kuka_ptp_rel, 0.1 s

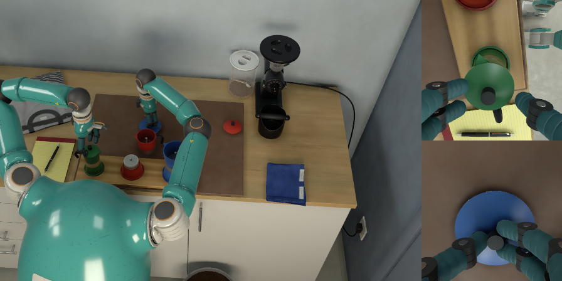R joints 121 31 -79 64 -83 90 22, 591 7 41, 1 0 -100, -80 -60 -1, 7, tips 0 -12 146, 12 13 147, -12 11 147. L joints 121 69 -56 132 -60 100 -85, 329 132 160, 0 1 -100, -100 2 0, 45, tips 0 31 146, 12 -30 147, -12 -32 147. Torso joints 382. Base. Camera -628 -481 1551, 61 12 -78, 24 -97 4

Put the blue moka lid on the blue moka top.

R: PTP_REL {A1 0.00, A2 0.03, A3 0.00, A4 0.05, A5 0.00, A6 0.00, A7 0.03}
R: GRIP(0.0)
R: SET_thumb({thumb_x 0.0, thumb_y 2.6, thumb_z -0.9})
R: SET_index({index_x 0.0, index_y -0.9, index_z -1.0})
R: SET_middle({middle_x 0.0, middle_y -1.2, middle_z -0.9})
L: GRIP(78.2)
L: SET_middle({middle_x 0.0, middle_y 2.5, middle_z 0.1})
